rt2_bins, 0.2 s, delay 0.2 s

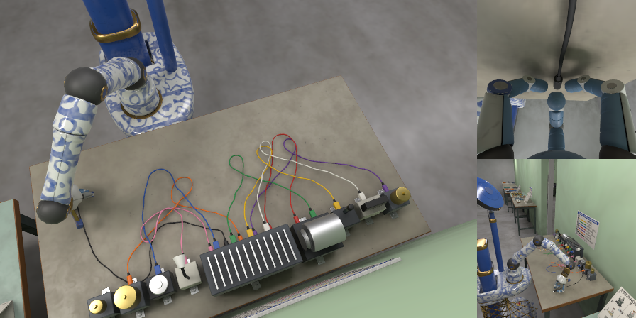R 356 -290 17, -54 -8 -84, -29 -92 27, 28, tips 0 -23 133, 20 11 133, 18 -10 95. Base. Camera 857 83 1086, -37 15 -92, 34 94 2

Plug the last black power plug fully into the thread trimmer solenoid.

0 128 128 127 128 128 128 205 128 128 128 128 128 128 128 128 128 128 128 128
